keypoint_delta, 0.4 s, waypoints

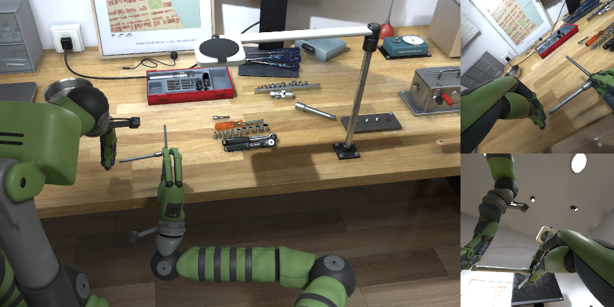R -147 724 813, -13 -30 94, 36 -90 -24, 5, tips 15 32 146, 23 54 144, 6 50 144. L -282 722 789, -9 100 -4, 16 -3 -99, 0, tips 15 -35 146, 23 -46 144, 6 -45 143. Camera 1628, 0 66 75, 100 0 0

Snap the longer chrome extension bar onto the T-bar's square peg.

R500500500502495498498504501t504512499i498486494 L510501500t500497500i499503498m500501499
